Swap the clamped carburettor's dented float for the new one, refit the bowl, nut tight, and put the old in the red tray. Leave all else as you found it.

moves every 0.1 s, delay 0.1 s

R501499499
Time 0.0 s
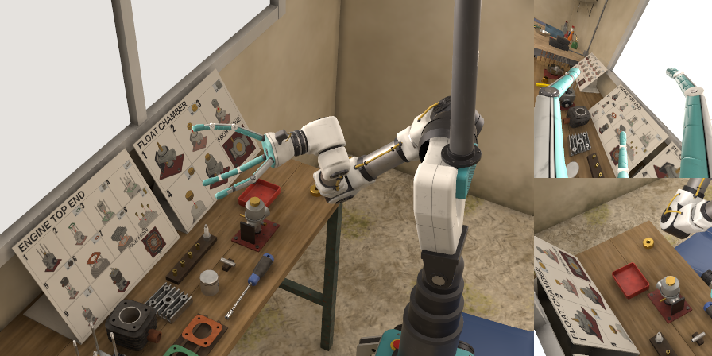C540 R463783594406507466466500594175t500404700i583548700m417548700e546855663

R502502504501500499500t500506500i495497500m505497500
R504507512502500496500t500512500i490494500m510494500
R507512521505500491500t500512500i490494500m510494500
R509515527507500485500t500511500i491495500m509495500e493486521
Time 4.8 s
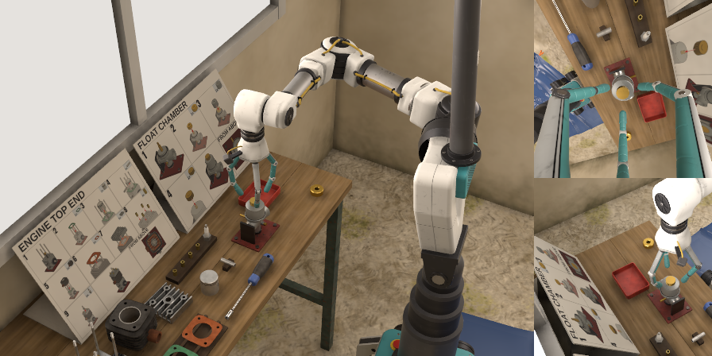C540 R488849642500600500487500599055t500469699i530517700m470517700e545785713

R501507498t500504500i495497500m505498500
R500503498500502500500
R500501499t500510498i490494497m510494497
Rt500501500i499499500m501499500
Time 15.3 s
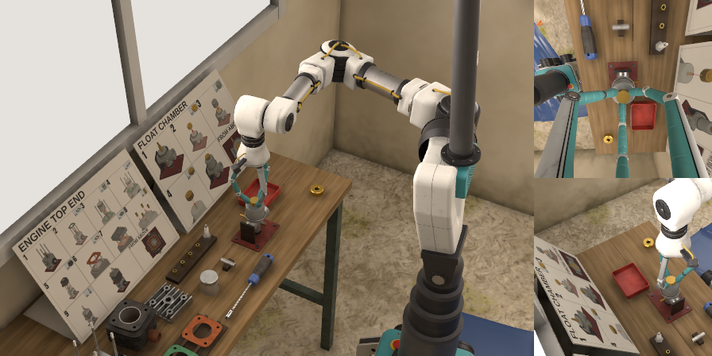C540 R488851642500600500436500577022t500483699i515510699m484508699e545787713

R501499498500428500500
R500499498500428500500e501503502
R500499498500428500500i487489494m516493494
R500499498500428500500t500512496i485488493m519492493
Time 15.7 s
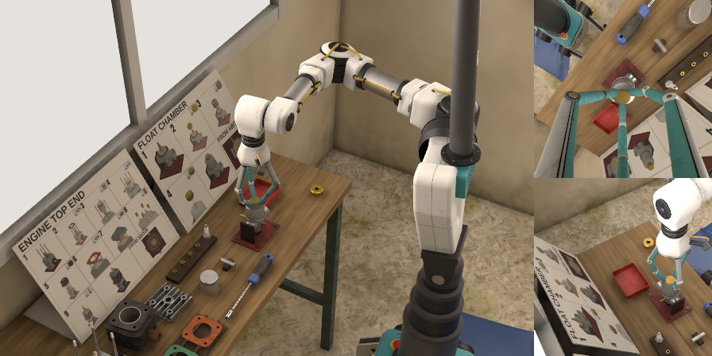C540 R488851642500600500400500506022t500483699i515510699m484508699e545788713

R501498498500428500500t500514495i483487492m521492492
R501498498500429500500t500515495i482487492m522491492
R501498498500429500500e501502501
R500498498500428500500
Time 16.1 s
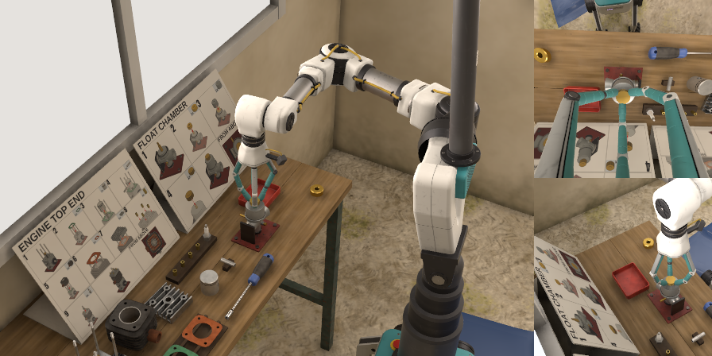C540 R488851642500600500428500431022t500483699i514509699m484508699e545790713

R500498498500428500500
R501498498500428500500
R501498498500428500500e500502500
R501499498501428500500
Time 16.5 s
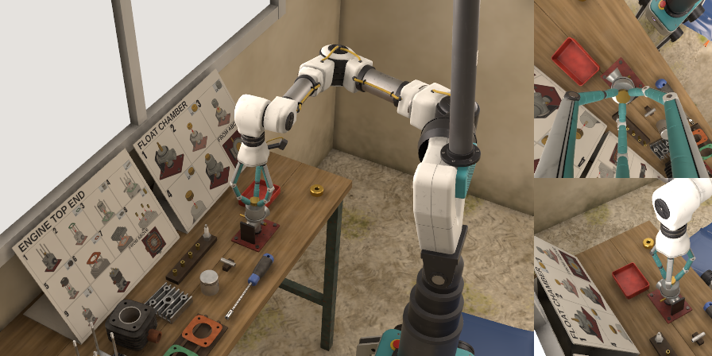C540 R488851642500600499502499400022t500483699i514509699m484508699e545790713

R501499498501428500500i483486492m522492492
R501499498500428500500
R501498498500428500500e501502501
R501498498500429500500
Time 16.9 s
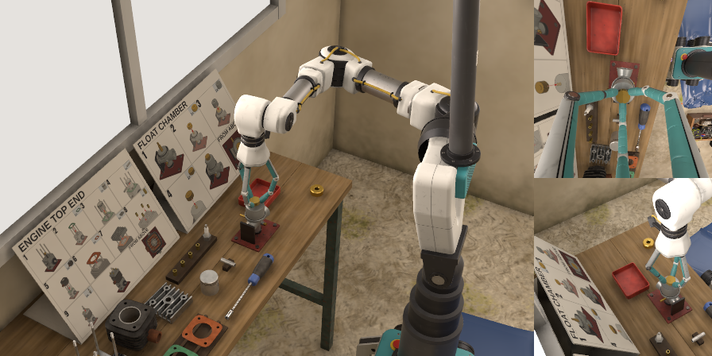C540 R487851642500600500575500434022t500483699i516508699m485508699e544791713

R501498498500429500500
R501499498500428500500
R501498499500428500500i480488492m519490492e501502501
R501498499500428500500
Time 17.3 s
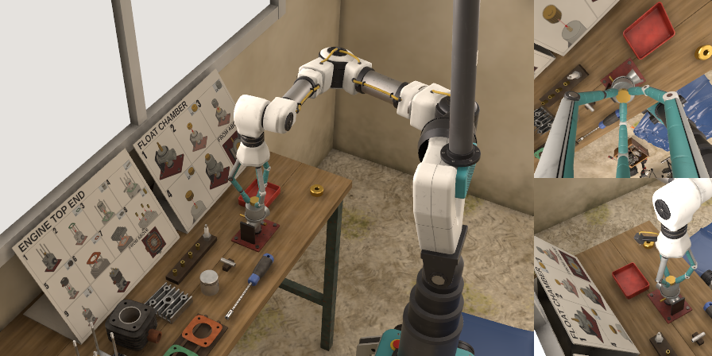C540 R488851642500600500600500510022t500483699i516508699m486509699e544792712

R501498499500428500500
R501499499500432500500t500513496i483490494m516492494
R501499499500451501500t500514496i481488493m518491493
Rt500510497i487491495m513494495
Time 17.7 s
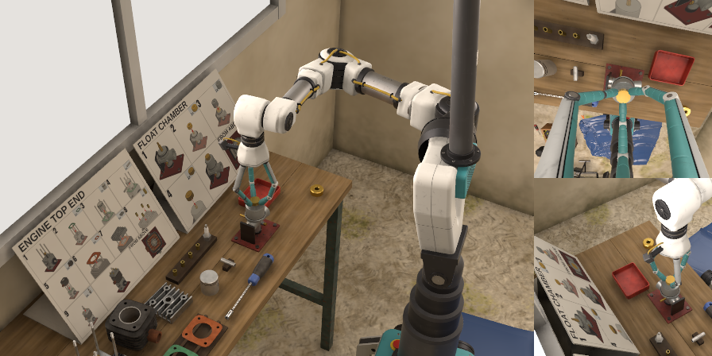C540 R488851642500600500565500576022t500483699i516509699m485508699e544793712

hold
hold
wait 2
R501499499500501500500t500505499i493495498m507497498
R501499499500506500500t500501500i500500501m500500501
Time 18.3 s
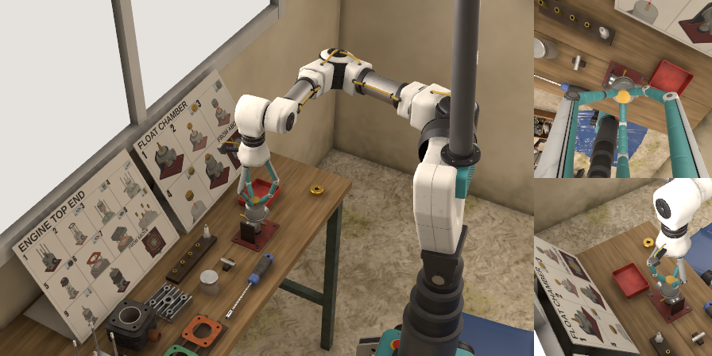C540 R488851642500600500559500581022t500483699i516509699m485508699e544793713

R501499499500526500500t500499500i501501500m499500500e501496501
R500499499500547500500t500499500i501501500m499501500
R500499499500563500500t500498499i501501499m498501499
R500499499500569500500t500498500i502501500m498501500
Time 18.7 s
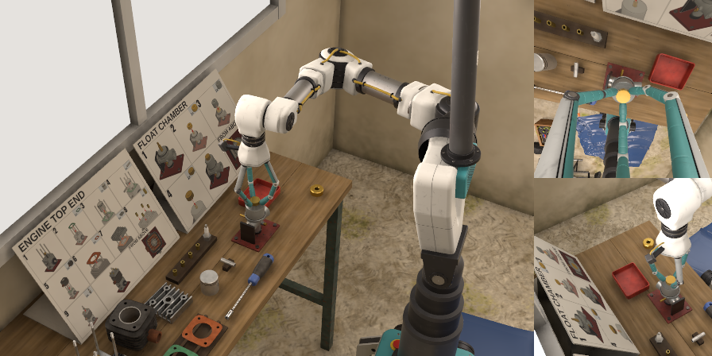C540 R488851642500600500582500557027t500481699i518510700m483510699e544792713

R501498498500571500500t500495500i504502500m495503500
R501498498500571500500e500497500
R501498498500572500500i502502500
R500499499500572500500t500499500
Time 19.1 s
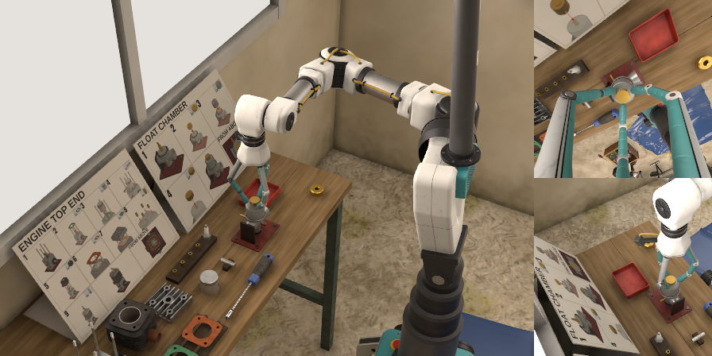C540 R488851642500600500598500480036t500476699i522512700m479512699e544791713

R500499499500572500500
R500499499500572500500e501497501
R501499499500572500500
R501499499500572500500
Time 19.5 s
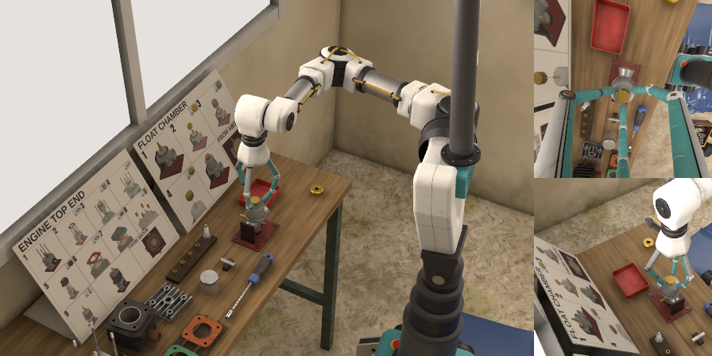C540 R488851642500600500552500414037t500475699i522513700m478513699e545790713

R501500499500571500500
R500499498500571500500e500497500
R500499498500572500500
R501499498500572500500
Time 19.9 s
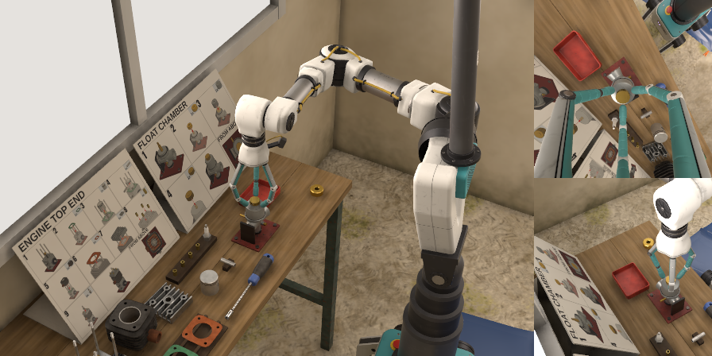C540 R488851642500600500473500404037t500475699i522513700m478513699e544790713

R501499499500572500500
R501499499500572500500e501496501
R500498499500572500500
R500498499500572500500
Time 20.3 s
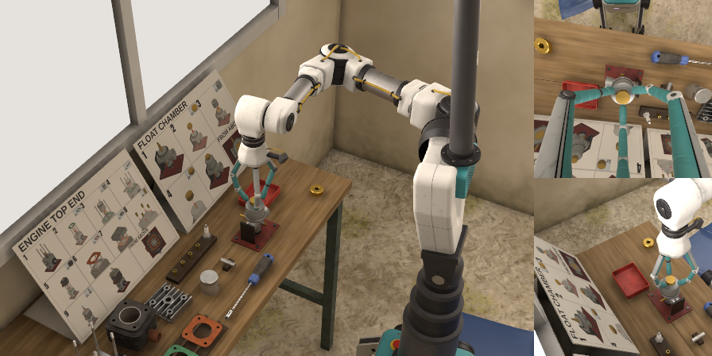C540 R488851642500600500411500455037t500475699i522513700m478513699e544788713

R501499499500572500500
R501500499500571500500e502497502
R501499499500571500500
R501499498500572500500
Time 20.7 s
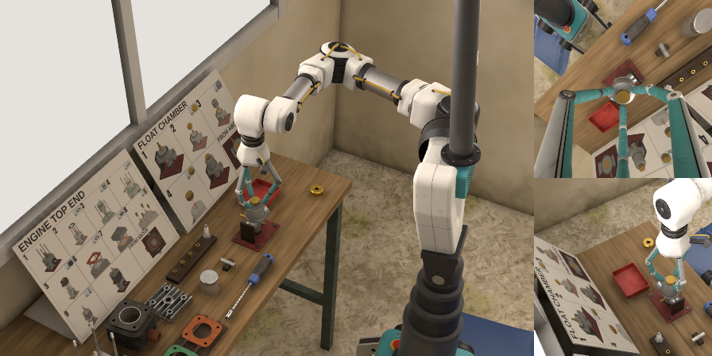C540 R488851642500600500406500535037t500475699i522513700m478513699e545787713

R500499498500572501500
R500499498500572501500
R500499499500572501500e502495502
R501498499500568500500
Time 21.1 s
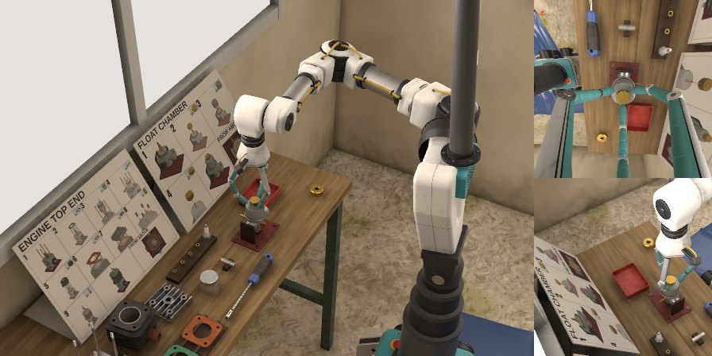C540 R488851642500600500463500593037t500475699i522513700m478513699e545787713

R501498499500549500500
R501499499
hold
hold
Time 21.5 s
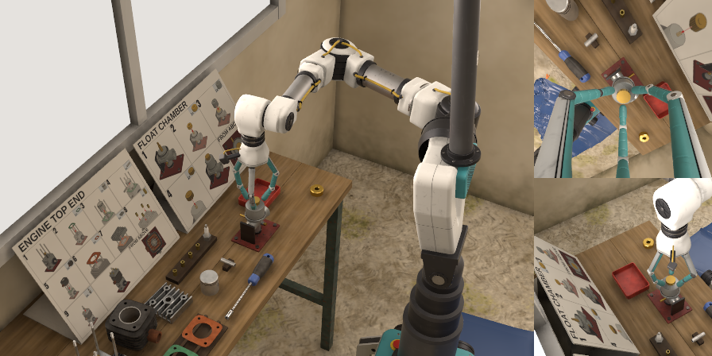C540 R488851642500600500514500599037t500475699i522513700m478513699e545785713

hold
hold
Rt500505500i495497500m505497500
R500499499500499500500t500510500m509495500
R500499499500498500500t500504500i495497500m504498500
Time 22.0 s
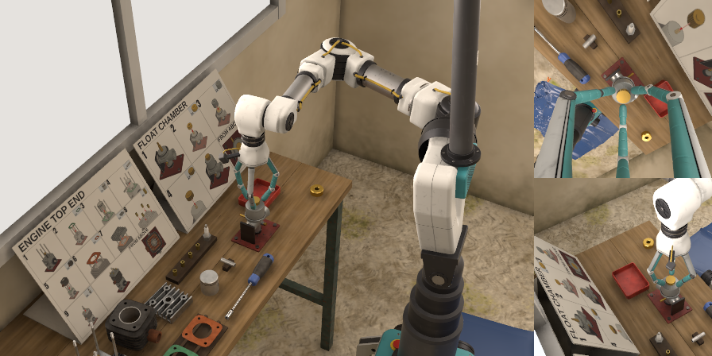C540 R488851642500600500515500599028t500480699i518511700m483510699e545785713

R501499499500497500500t500504500i495497500m504498500
Rt500503499i495497498m505497498
R501499498500494500500t500510497i488493495m513493495
R501499498500475500500t500511496i485491494m515492494
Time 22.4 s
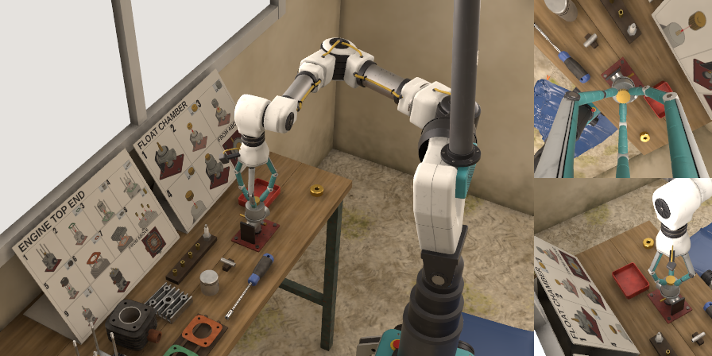C540 R488851642500600500511500599023t500482699i516509699m485509699e545785713

R500499498500454500500m514492495
R501498499500438500500
R501498499501431500500e500503500
R501498499500429500500
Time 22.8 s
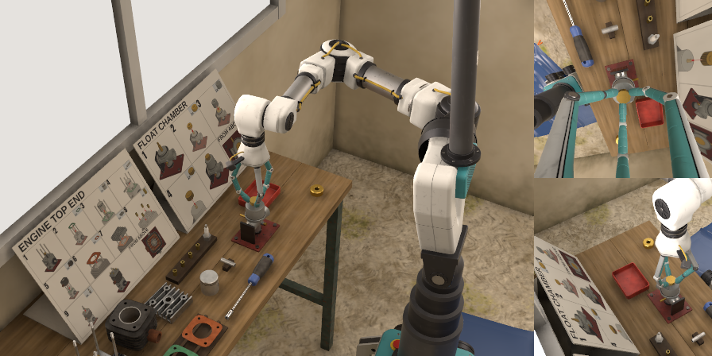C540 R488851642500600500453500588022t500483698i515510699m485508699e545787713

R500498498500428500500
R500498498500428500500t500510497i486489494m516493495
R500499498500428500500t500509497i487490495m515494495e500503500
R501499498500428500500t500511497i486489494m518493494
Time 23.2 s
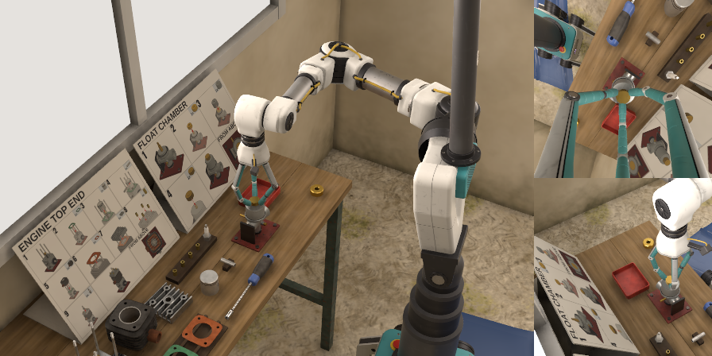C540 R488851642500600500403500525022t500483699i515510699m484508699e545788713

R501498498500428500500t500513496i484488493m520491493
R501498498500429500500t500515495i482487492m522490492
R501498498500429500500e500503500
R501498498500428500500
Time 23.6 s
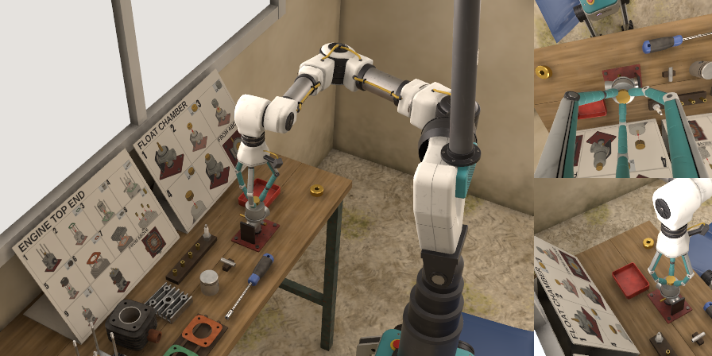C540 R488851642500600500415500447022t500483698i515509699m484508699e545789713

R501498498500428500500
R501498498500428500500
R501498498500428500500e500502500
R501498498500428500500
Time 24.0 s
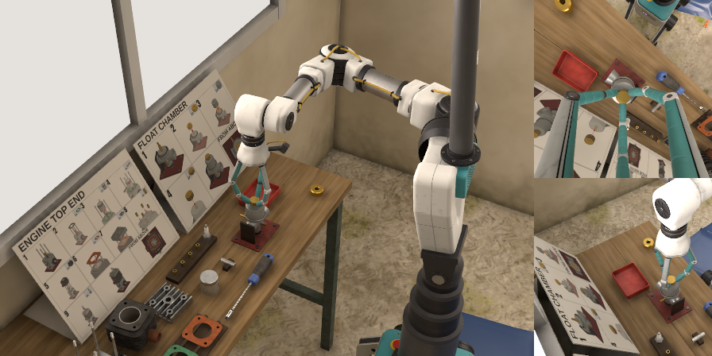C540 R488851642500600500482500402022t500483698i515509699m485508699e545790713

R501498498500428500500
R501499498500428500500
R501499498500429500500e500502500
R501498498500429500500
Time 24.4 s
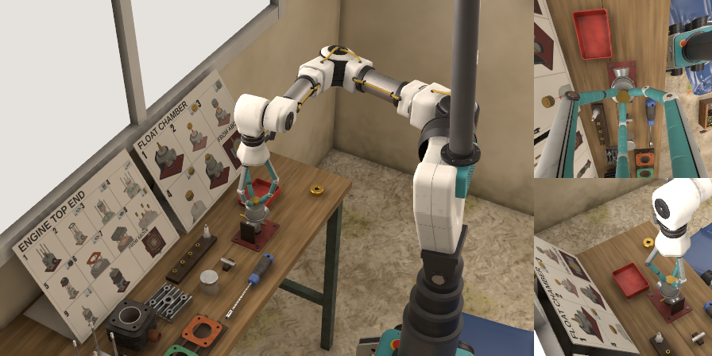C540 R487851642500600500560500420022t500483698i515509699m485508699e544791713

R501498498500428500500m521492492
R501498498500428500500
R501498498500428501500e501502501
R501498498500428501500
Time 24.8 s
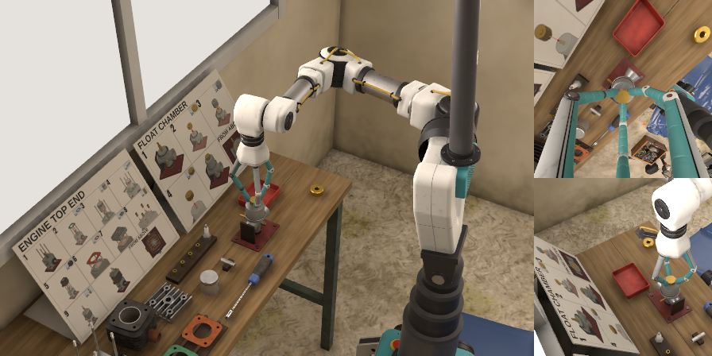C540 R487851642500600500599500489022t500483698i516509699m486509699e544792712

R501498499500428501500
R501498499500428500500i480488492m520490492
R501498499501432500500t500512496i483490493m516491493
R501499499500452500500t500510497i486491495m515492495
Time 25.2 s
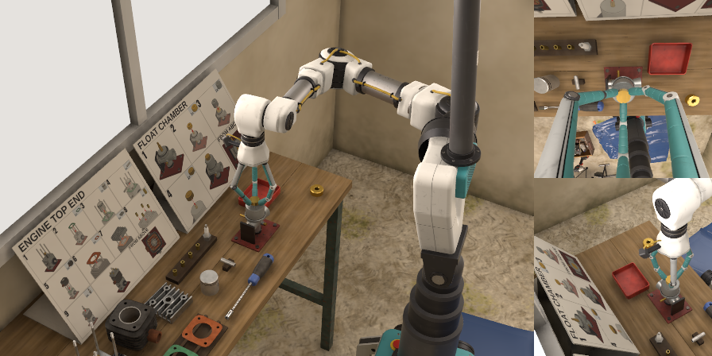C540 R488851642500600500576500565022t500483698i516509699m486509699e544793712

R501499499500474500500i487491495m514493495
R501499499500490500500
Rt500510497
hold
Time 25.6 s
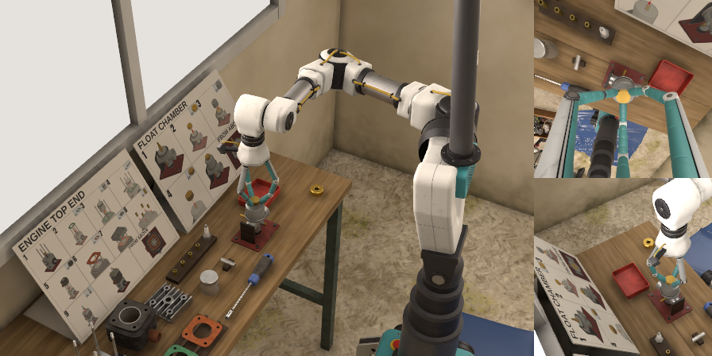C540 R488851642500600500558500581022t500483698i516509699m485509699e544793712

hold
R501498499500502500500t500505499i493496498m507497498
R501498499500507500500t500501500i500500501m500500501e501497501
R501499499500526500500t500499500i501500500m499500500
R501499499500547500500t500499500i501501500m499501500
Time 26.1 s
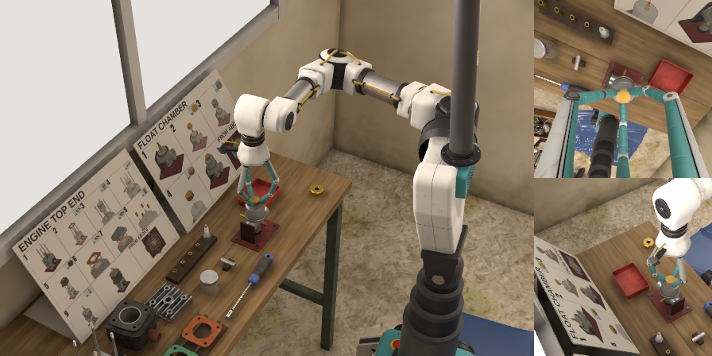C540 R488851642500600500562500578025t500482699i517509700m484509700e544792712

R500499499500563500500t500498499i501501499m498501499
R500499499500570500500t500498499i501502499m498501499e501497501
R500499498501571500500t500495500i504503500m495503500
R501499498501572500500
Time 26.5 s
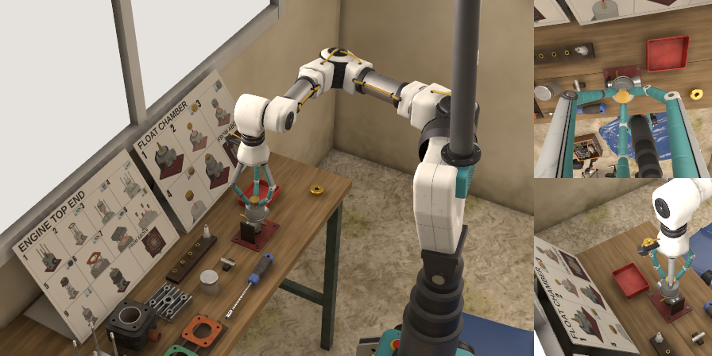C540 R488851642500600499598500521029t500479698i519511699m482511699e545792713

R501499498500572500500t500497501
R501499499500572500500e501498502
R500499499500572500500m499500500
R500498499500572500500
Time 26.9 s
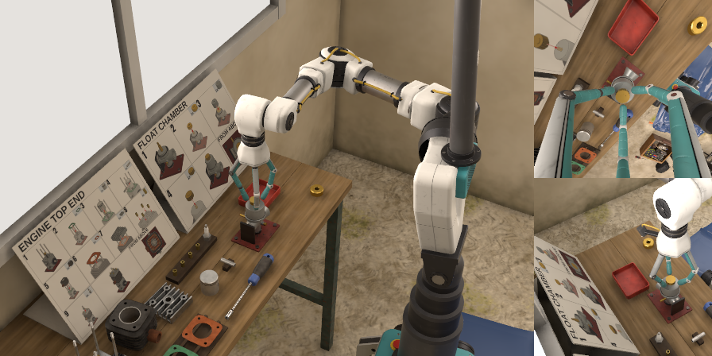C540 R488851642500600500582500442037t500475699i522513700m479513699e544791713

R500498499500572500500
R501499499500572500500e501497501
R501499499500572500500
R501499498500572500500
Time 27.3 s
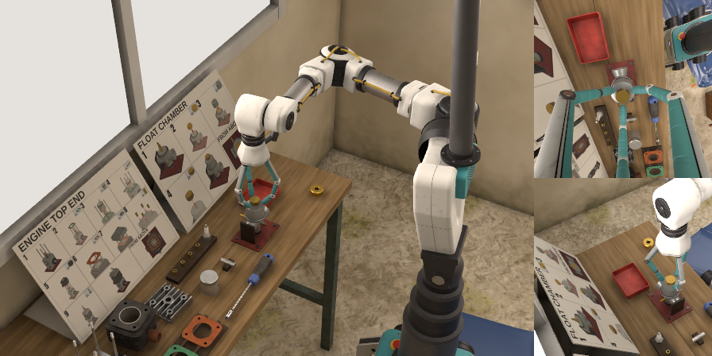C540 R488851642500600500513500401037t500475699i522513700m478513699e545790713

R500499498500572500500
R500499499500572500500e500497499
R500499499500572500500
R501499499500572500500
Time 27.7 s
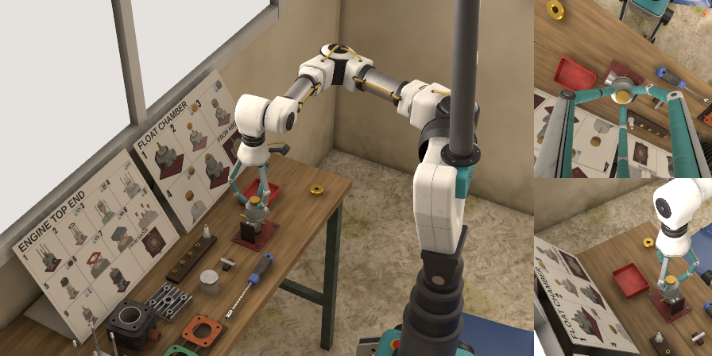C540 R488851642500600500435500424037t500475699i522513700m478513699e545789713

R501499498500572500500
R501499499500571500500e501496501
R500499499500571500500
R501498499500572500500
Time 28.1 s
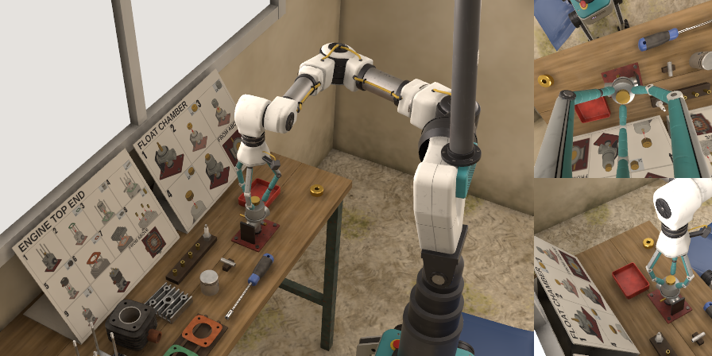C540 R488851642500600500400500495037t500475699i522513700m478513699e545788713

R501499499500572500500
R501499499500572500500e501496501
R501499498500572500500
R501499498500572500500
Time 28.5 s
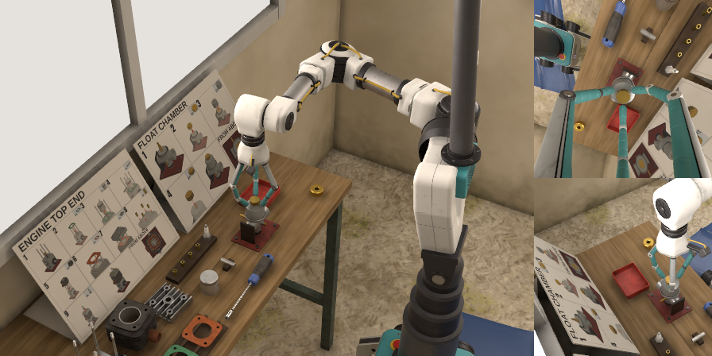C540 R488851642500600500429500570037t500475699i522513700m478513699e545786713

R500499498500572500500
R500499499500568500500e502496502
R500499499500549500500
hold
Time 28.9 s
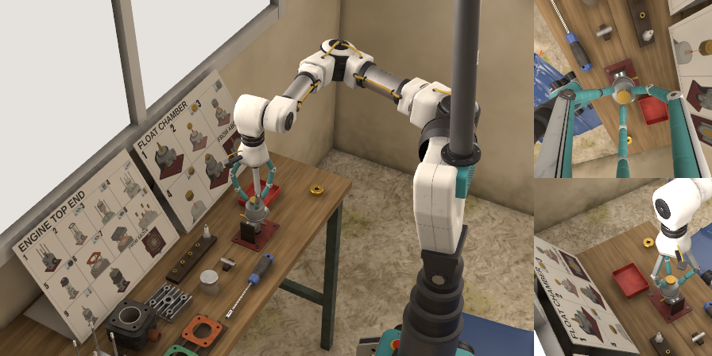C540 R488851642500600500501500600037t500475699i522513700m478513699e545785713

R501499499501510500500
hold
hold
hold
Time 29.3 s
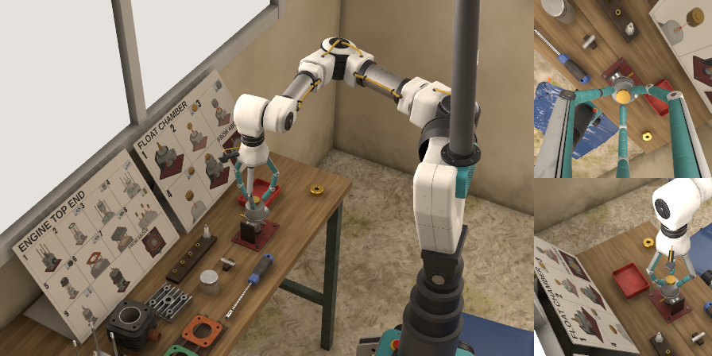C540 R488851642500600500516500599037t500475699i522513700m478513699e545785713

R501499499500499500500t500505500i496497500m505497500
R501499499500498500500t500510500m509495500
R501499499500497500500t500504500i496497500m504498500
Rt500504500i495498500m504498500
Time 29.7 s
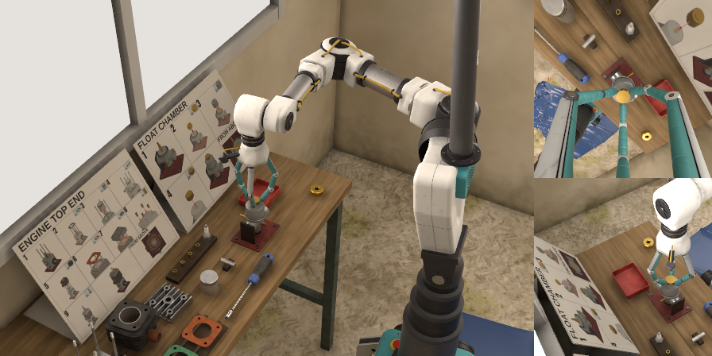C540 R488851642500600500515500599026t500482700i518510700m484509700e545785713

R500499499500497500500t500499500i495498500m499500500
R500499498500494500500t500504499i496498499m505497499
R501499498500475500500t500510496i489493495m513493495
R501499498500454500500t500515495i484490493m519490493
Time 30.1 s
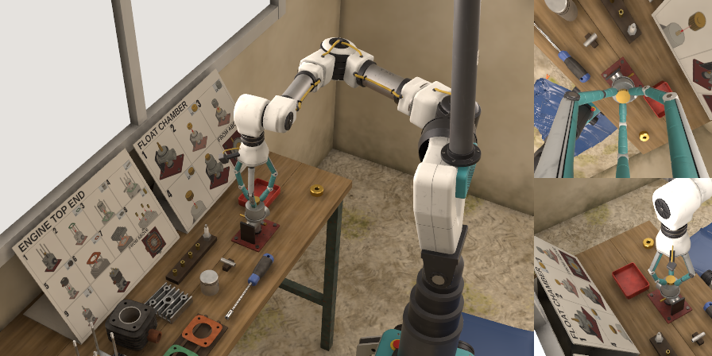C540 R488851642501600500505500600023t500483699i516510700m484509700e545785713

R501499499500438500500i484489493
R501499499500431500500e500504500
R501498499500429500500t500510497i487491495m515492495
R500498498500428500500
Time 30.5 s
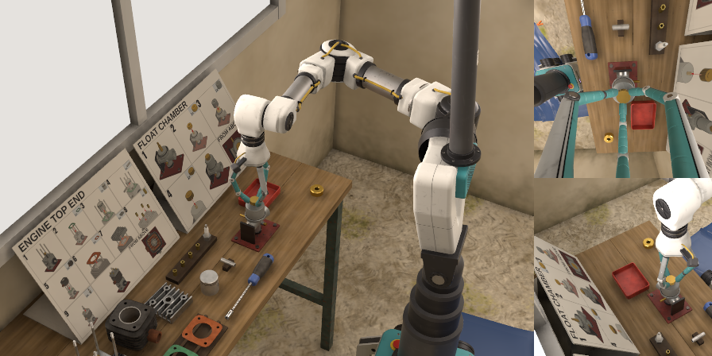C540 R488851642500600500437500577022t500483699i515510699m485508699e545786713

R500499498500428500500t500511497i487490495m516492494
R500499498500428500500t500510497i488490495m515492494e501504502
R501499498500428500500t500511497i487490495m517492494
R501499498500428500500t500513496i485489494m519491493
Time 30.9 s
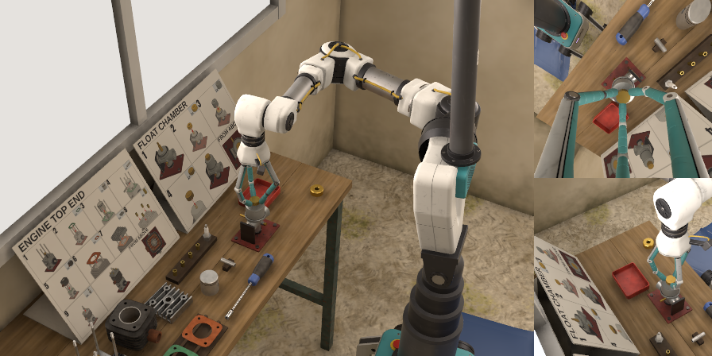C540 R488851642500600500400500506022t500483699i515509699m485508699e545788713

R501498498500428500500t500514496i483488493m521490492
R501499498500428499500t500515495i482487492m522490491e501503501
R501499498500428499500
R501498498500428500500
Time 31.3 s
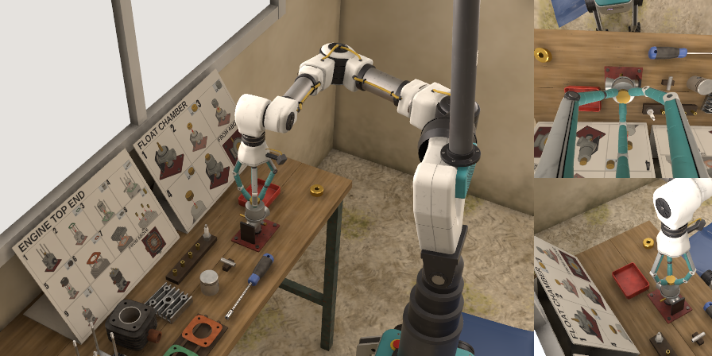C540 R488851642500600500428500431022t500483699i515509699m485508699e545789713

R501498498500428500500
R501498498500428500500
R501499498500429500500e500502500
R501499498500429500500
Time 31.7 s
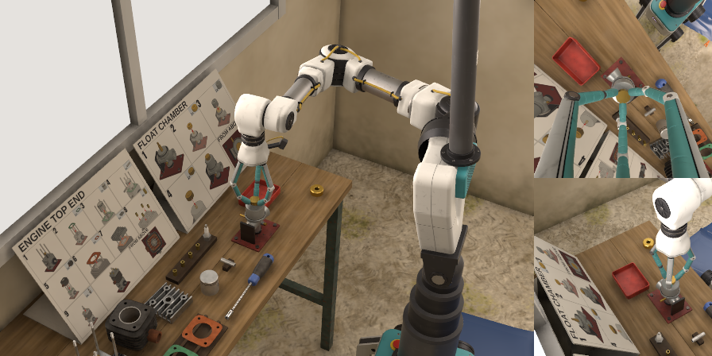C540 R487851642500600500502500400022t500483699i515509699m485508699e544790713

R501499498500428500500
R501498498500428500500
R501498498501428500500
R501498498501428500500e500501500
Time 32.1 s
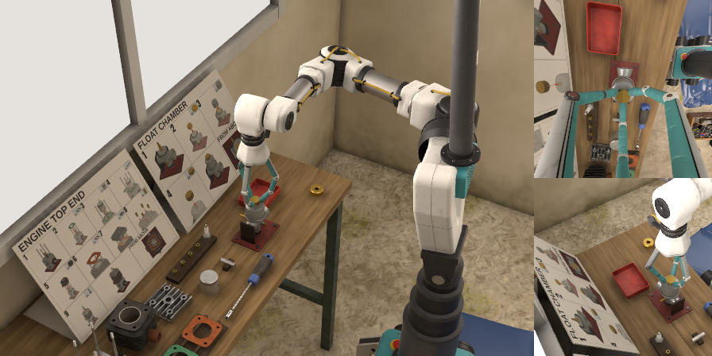C540 R487850642500600500575500434022t500483699i515509699m485508699e544791713

R501498498500428500500
R501498499500428500500
R501499499500428500500
R501498499500428500500e501502501
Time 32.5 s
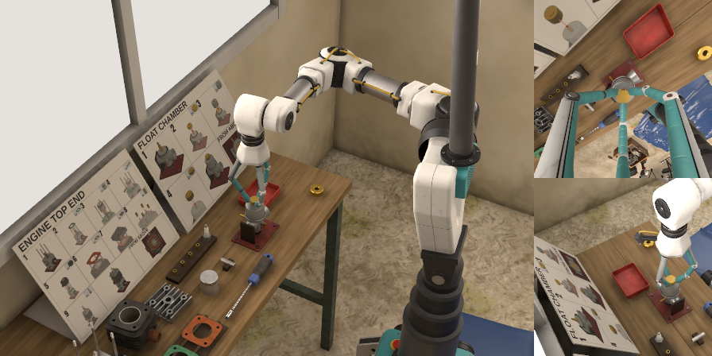C540 R487850642500600500599500510022t500483699i516508699m486508699e544792712

R501498499500428500500
R501498499500432500500
R501499499500451500500
hold
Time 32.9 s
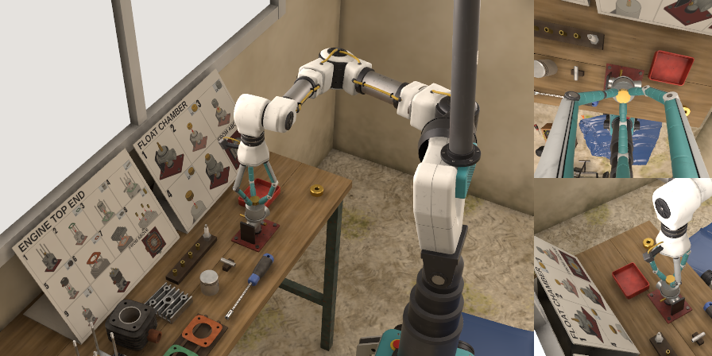C540 R488850642500600500565500576022t500483699i516508699m486509699e544793712

hold
hold
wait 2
R501499499500501500500t500508498i491493497m510494497
R501498499500507500500t500501500i500500501m500500501
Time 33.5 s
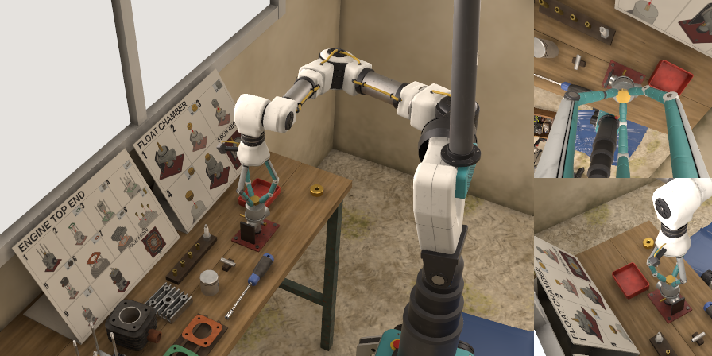C540 R488850642500600500559500581022t500483699i516508699m486509699e544793712

R501499499500526500500t500499500i501500500m499501500
R501499499500547500500t500499500i501501500m499501500e501497501
R500499499500562500500t500498499i501501499m498500499
R500499499501568500500t500498499i501502499m498501499
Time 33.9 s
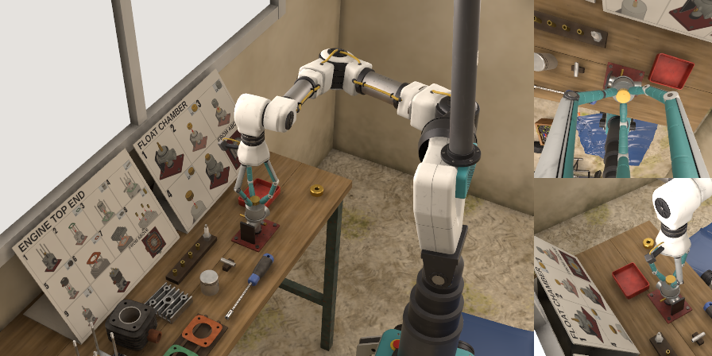C540 R488850642500600499582500557027t500480699i518509700m484510699e544792713

R500499498501570500500t500495500i503503500m495502500
R501499498501571500500t500495501e501497501
R501499498500572500500i503502501m496502501
R501498499500572500500
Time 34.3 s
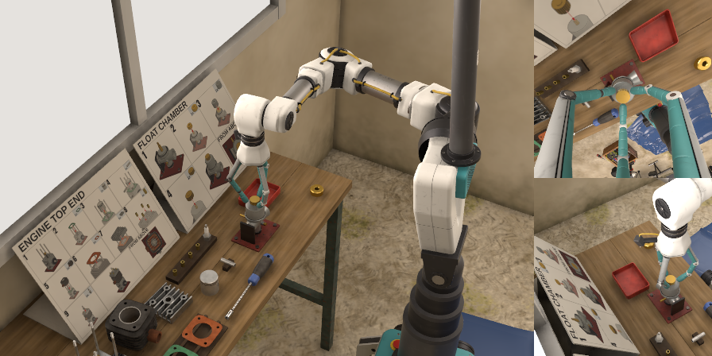C540 R488850642500600500598500481036t500475699i521512699m479512699e544791712

R500499499500572500500
R500499499500571500500e501497501
R500499499501571500500
R501498499501571500500
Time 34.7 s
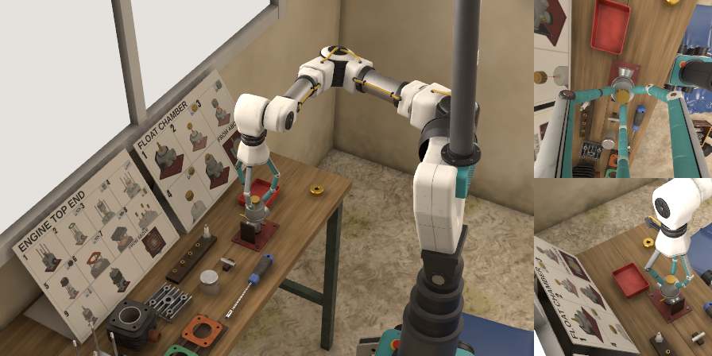C540 R488850642500600500553500415038t500475699i522513700m478513700e545790713

R501499498500572500500
R501499498500572500500e501498501
R501499499500572500500
R501499499500568500500
